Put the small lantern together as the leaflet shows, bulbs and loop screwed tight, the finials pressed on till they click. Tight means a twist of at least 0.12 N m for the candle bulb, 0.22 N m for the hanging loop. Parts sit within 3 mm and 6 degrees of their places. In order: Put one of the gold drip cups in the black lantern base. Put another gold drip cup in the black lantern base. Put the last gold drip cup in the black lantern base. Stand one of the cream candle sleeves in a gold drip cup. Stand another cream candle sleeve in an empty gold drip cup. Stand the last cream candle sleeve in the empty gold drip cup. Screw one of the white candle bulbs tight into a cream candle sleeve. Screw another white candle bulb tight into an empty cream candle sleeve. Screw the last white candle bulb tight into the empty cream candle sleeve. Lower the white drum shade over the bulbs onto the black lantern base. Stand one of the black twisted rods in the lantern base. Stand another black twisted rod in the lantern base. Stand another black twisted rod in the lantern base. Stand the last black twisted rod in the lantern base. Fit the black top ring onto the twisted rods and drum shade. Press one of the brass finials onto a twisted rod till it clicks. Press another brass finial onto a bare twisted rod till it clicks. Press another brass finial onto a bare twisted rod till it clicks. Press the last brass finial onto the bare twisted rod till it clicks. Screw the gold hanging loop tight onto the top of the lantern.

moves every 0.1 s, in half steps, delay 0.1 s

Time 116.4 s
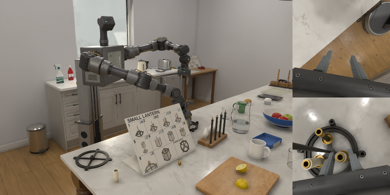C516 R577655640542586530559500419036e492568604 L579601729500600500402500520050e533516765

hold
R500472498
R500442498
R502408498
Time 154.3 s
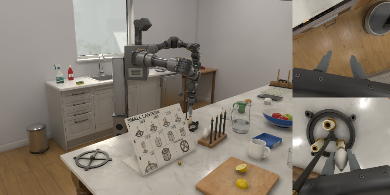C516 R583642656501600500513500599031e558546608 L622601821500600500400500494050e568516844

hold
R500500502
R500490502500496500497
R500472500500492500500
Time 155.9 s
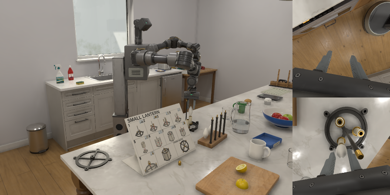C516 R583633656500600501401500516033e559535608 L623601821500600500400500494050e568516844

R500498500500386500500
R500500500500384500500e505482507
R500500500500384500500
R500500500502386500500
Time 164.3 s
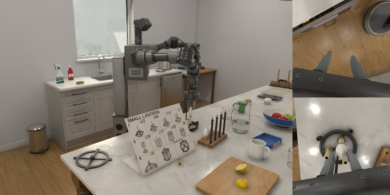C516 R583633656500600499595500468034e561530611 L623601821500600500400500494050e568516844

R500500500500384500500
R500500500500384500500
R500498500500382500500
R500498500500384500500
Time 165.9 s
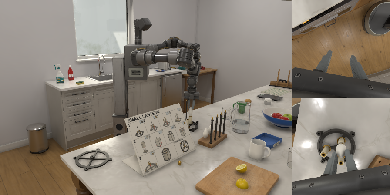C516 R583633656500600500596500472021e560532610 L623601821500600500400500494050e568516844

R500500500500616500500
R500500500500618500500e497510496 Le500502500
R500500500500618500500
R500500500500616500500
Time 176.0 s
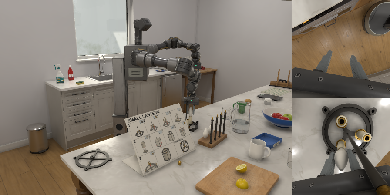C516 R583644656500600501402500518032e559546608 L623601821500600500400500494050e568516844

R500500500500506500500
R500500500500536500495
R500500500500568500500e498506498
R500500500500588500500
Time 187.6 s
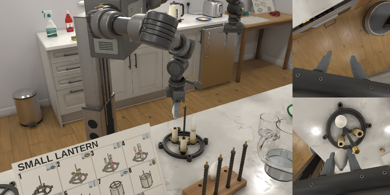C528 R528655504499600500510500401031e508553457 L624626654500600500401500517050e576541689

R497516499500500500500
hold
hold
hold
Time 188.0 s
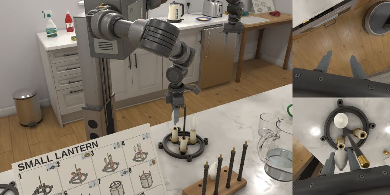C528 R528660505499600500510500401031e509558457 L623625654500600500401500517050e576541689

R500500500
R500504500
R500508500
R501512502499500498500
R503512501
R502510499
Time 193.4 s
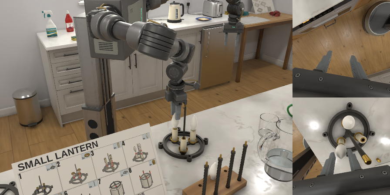C528 R528657505500600500542500409033e507559455 L623625654500600500401500517050e576541689

R498502501500384500500
R500500500500382500500
R500500500500382500500
R500500500500382500500e503494503
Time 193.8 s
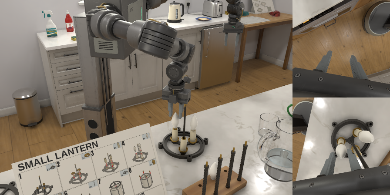C528 R528657505501600500594499467033e507559456 L623626654500600500401500517050e576540689

R498500501502382499500
R500498500502384499500
R498500501500414500500
R500500500500448500500
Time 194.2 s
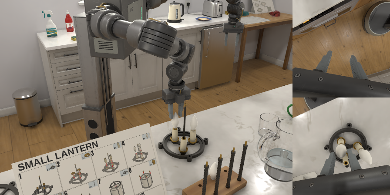C528 R528657505501600501590499544033e507558456 L623626654500600500401500517050e576540689

R500500500500474500500
R500500500500484500500
R500500500500484500500
R500500500500484500500
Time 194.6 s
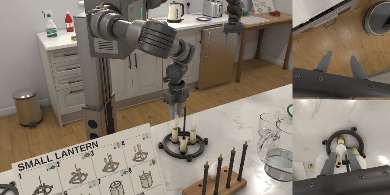C528 R528657505500600501575499567033e507558456 L623626654500600500401500517050e576540689

R500500500500484500500e503492503
R500500500500484500500
R500498500500484500500
R500498500500484500500
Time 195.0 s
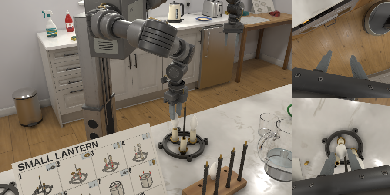C528 R528657505500600501567499575033e507557456 L623626654500600500401500517050e576541689

R500500500500484500500
R498502507500482500500e512486510
R499504515503480501500e542430542
R500500504500482500483e562380575
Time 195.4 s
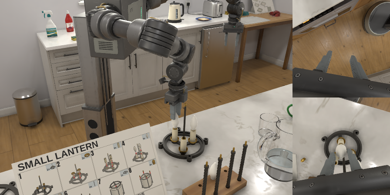C528 R528657505500600501558499582033e508557456 L623625654500600500401500517050e576541689

R501494491e546394566
R503494490498504501500e518452530
R499498496500542500500e484520480
R502500499502582499500e465560453
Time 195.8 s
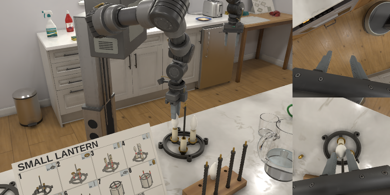C528 R528657505500600500552500585024e516540467 L624626654500600500401500517050e576541689

R501500497500610500500e458584445
R501500497500618500492e458588452
R501500497499618498500
R502500499499620498500
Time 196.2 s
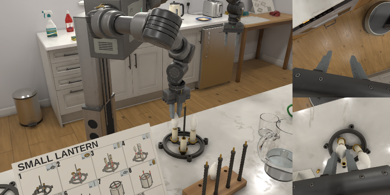C528 R528657505500600501593500538023e510553458 L623625653500600500401500517050e576541689

R502500499499618498500
R501500497500618500500
R499500498500616500500
R499500498498618501500
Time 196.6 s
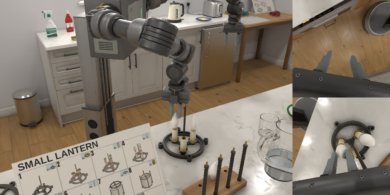C528 R528657505500600501591500459023e507557456 L623625654500600500401500517050e576541689

R499500498498618501500e503502503
R499500498498616501500
R499500498498616501500
R499500498498618501500
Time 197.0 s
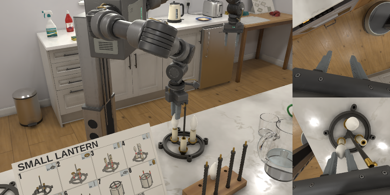C528 R528657505500600500535500406023e507558456 L623626654500600500401500517050e576541689

R499500498498618501500e503502503
R500500500498616501500
R498500501498616501500
R498500501498616501500e506500504
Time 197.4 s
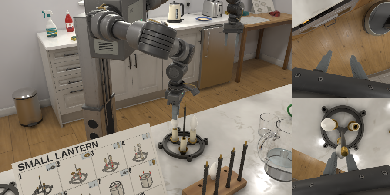C528 R528657505500600500457500410023e507559456 L623626654500600500401500517050e576541689

R498500501498618501500
R498500501499618503500
R500500500501618502500e501502502
R500500500501618502500
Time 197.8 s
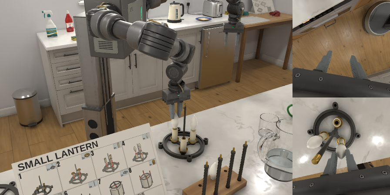C528 R528657505500600500406500467023e507560456 L623625654500600500401500517050e576540689

R500500500501618502500
R500500500501618502500
R501500502501618502500e500502500 Le500502500
R501500502501618502500
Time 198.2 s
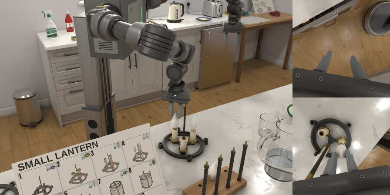C528 R528657505500600500411500545023e506561455 L623625654500600500401500517050e576540689

R501500502500616500500
R501500502500616500500e497502499 Le500500500
R500500500500618500500
R500500500500612500500
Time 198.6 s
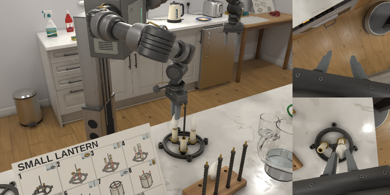C528 R528658505500600500470500595023e506561455 L623625654500600500401500517050e576541689

R502500499500576500500
R502500499500534500500
hold
hold
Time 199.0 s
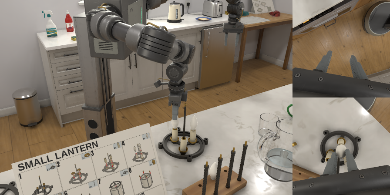C528 R528658505500600500523500597023e506562455 L623625654500600500401500517050e576541689

R502500499500500500511
R502500499500492500500
R502500499500454500500e503494501
R502500499500414500500
R500500500500390500500
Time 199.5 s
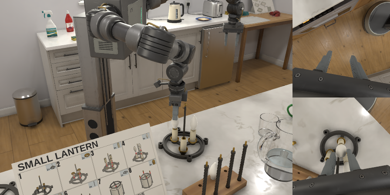C528 R528658505500600500513500599034e506562455 L623625654500600500401500517050e576541689

R498500501502384499500e500494500
R498500501502382499500
R498498501500382500500
R498500501500384500500
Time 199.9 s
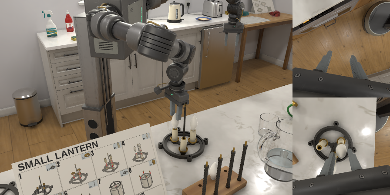C528 R528658505500600501441499581034e506561455 L623625654500600500401500517050e576541689

R500500500500384500500e503496501
R500500500500384500500
R500498500500384500500
R500498500500384500500e503492501
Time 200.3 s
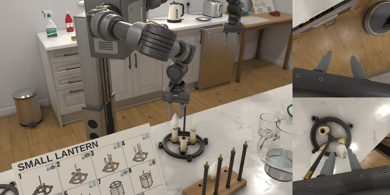C528 R528658505499600500401499514034e507560456 L623625654500600500401500517050e576541689

R500498500500384500500
R500500500500384500500
R500500500502384499500e501496502
R499500498502384499500
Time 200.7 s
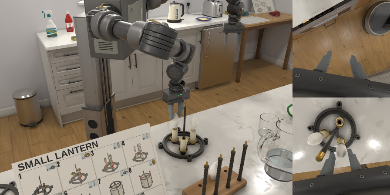C528 R528657505499600499420499440034e507559456 L623625654500600500401500517050e576541689

R499498498502384499500
R500498500500382500500
R500500500500384500500e503492501
R501500502500384500500
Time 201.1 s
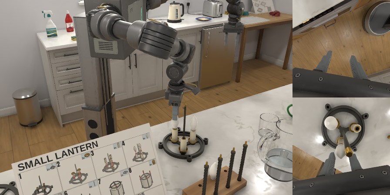C528 R528657504500600500487500401034e507559456 L623625654500600500401500517050e576541689

R500500500502384499500
R500498500502384499500
R499498498502384499500e497494499
R498500501500384500500
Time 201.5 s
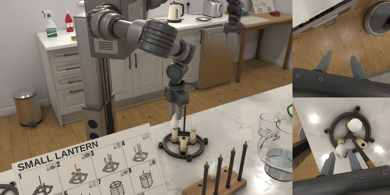C528 R528657505500600500561500421034e507558456 L623626654500600500401500517050e576541689

R500500500500384500500
R501500502500382500500
R500498500502384499500e497494499
R498498501502382499500
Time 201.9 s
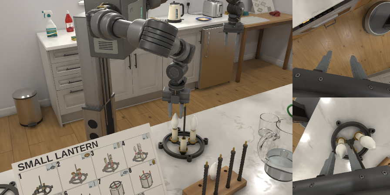C528 R528657505500600500599500488034e507557456 L623626654500600500401500517050e576541689

R500498500500384500500
R500500500500384500500e503494501
R500500500500392500482
R500500500500428500500
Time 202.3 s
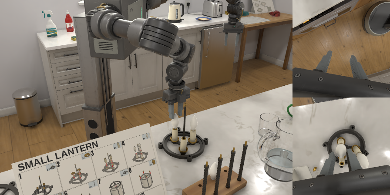C528 R528657505500600500578500563034e508556457 L623625654500600500401500517050e576541689

R500500500500476500500
R500500500500538500500
R500500500500584500500
R500500500500610500493e500498500
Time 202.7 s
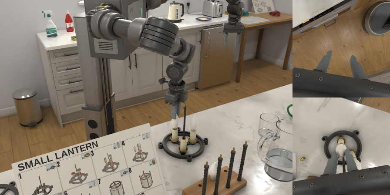C528 R528657505500600500562500579022e508556457 L623625654500600500401500517050e576541689

R500500500500616500504
R500500500500616500500
R500500500500614500500
R500500500500614500500
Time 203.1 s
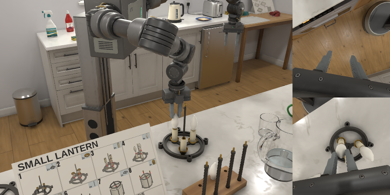C528 R528657505500600500599500514022e507557456 L623625654500600500401500517050e576541689

R500500500500614500500e501502502
R500500500498614501500
R500500500498614501500
R500500500500614500500e500502500
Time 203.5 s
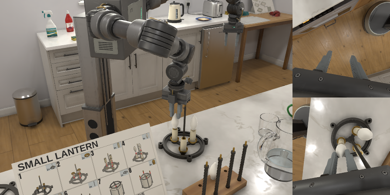C528 R528657505500600500581500441022e507558456 L623626654500600500401500517050e576541689

R500500500500614500500
R500500500500614500500
R500500500498614501500
R502500499498614501500e503500503
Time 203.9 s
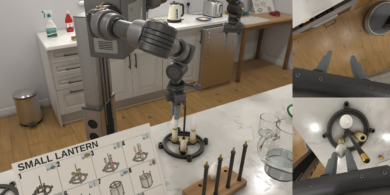C528 R528657505500600500516500401022e507558456 L623625654500600500401500517050e576541689

R502500499498614501500
R502500499499614498500
R500500500499614498500e500502500 Le500502500
R500500500500616500500
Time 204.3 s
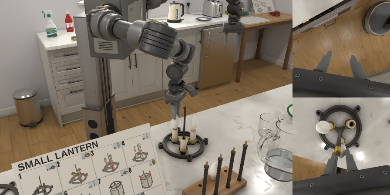C528 R528657505500600500442500419022e507559456 L623625654500600500401500517050e576541689

R500500500500616500500
R500500500500614500500
R500500500498614501500e500502500 Le500498500
R499500498500614500500
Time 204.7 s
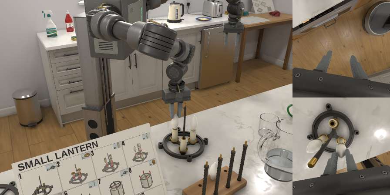C528 R528657505500600500401500483022e507560456 L623626654500600500401500517050e576541689

R499500498500614500500e501498502
R500502500500614500500
R500502500501614502500
R500502500500614500500
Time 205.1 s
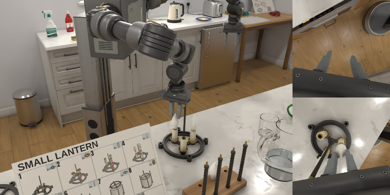C528 R528657505500600500418500557022e507560455 L623626654500600500401500517050e576541689

R500502500500616500500
R500502500500614500500e500502500
R500502500500606500500
R500502500500572500500
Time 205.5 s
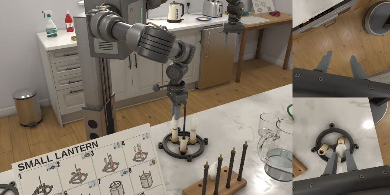C528 R528658505500600500482500598022e506561455 L623625654500600500401500517050e576541689

hold
hold
R500500500500500500500
hold
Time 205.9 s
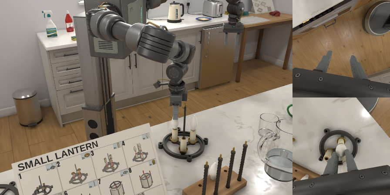C528 R528658505500600500514500599022e506562455 L623626654500600500401500517050e576541689

hold
R500500500500498500512
R500500500500492500500
R500500500500456500500
R498500501500416500500
R498500501500390500500e503494501
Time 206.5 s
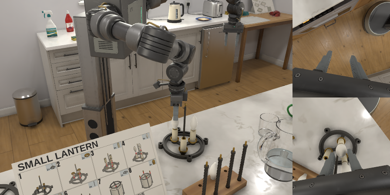C528 R528658505500600500503500600034e506562455 L623625654500600500401500517050e576540689

R498500501500386500500
R500498500500384500500
R500498500500384500500e503492501
R500500500500384500500
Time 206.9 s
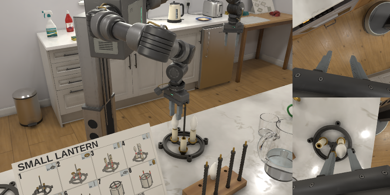C528 R528657505500600500433500574034e506561455 L623625654500600500401500517050e576541689

R500500500500384500500
R500500500500386500500
R499500498500384500500e503494503
R499500498500384500500
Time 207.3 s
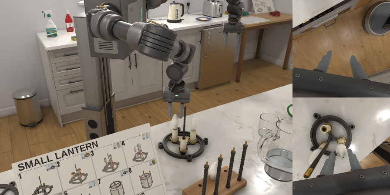C528 R528657505500600500400500505034e507560456 L623625654500600500401500517050e576541689

R500498500500384500500
R501498502500386500500e503494501
R500500500500384500500
R500500500500384500500
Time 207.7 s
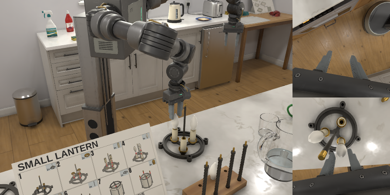C528 R528657505500600499426499433034e507559456 L623625654500600500401500517050e576541689

R500500500502386499500e501492502
R500498500502384499500
R500498500502384499500
R500498500500384500500
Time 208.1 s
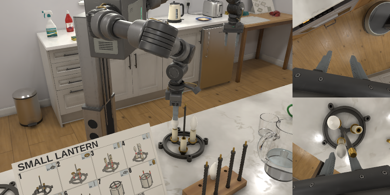C528 R528657505500600500495500400034e508558456 L623626654500600500401500517050e576541689

R500500500500384500500
R500500500500384500500
R500500500500386500500e499492498
R500500500500386500500
